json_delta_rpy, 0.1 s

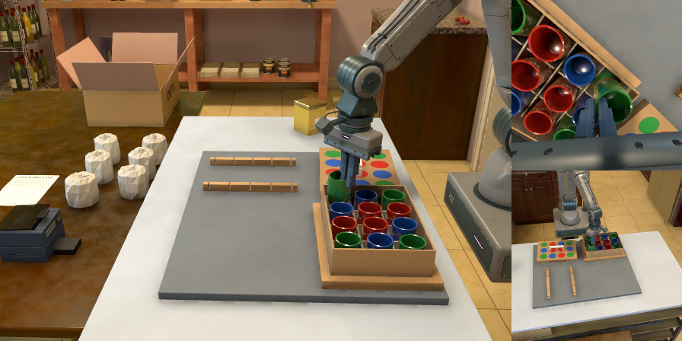R 457 110 130, 3 -3 -100, 71 -71 4, 5. Base. Camera 612 1116 632, 3 -90 -43, -100 -4 0

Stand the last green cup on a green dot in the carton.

{"arm": {"position": {"x": 0.0, "y": 0.3, "z": -10.8}, "grip": 0.05}}
